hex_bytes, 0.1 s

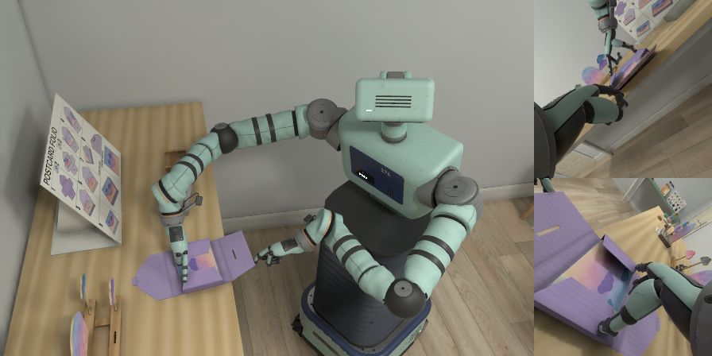R -202 1087 875, -2 100 9, 21 9 -97, 72, tips 13 -7 103, 11 117 85, 5 37 62. L 40 1113 875, -31 95 -10, 90 32 30, 0, tips 27 -65 79, 24 -92 102, 4 -34 54. Base. Camera 1911, 2 67 75, 100 -3 0

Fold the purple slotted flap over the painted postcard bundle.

80080080080080080023A8008008008597EF82E80080080080B7CD7C87B8803801FFF800800800800800800800800800800800800
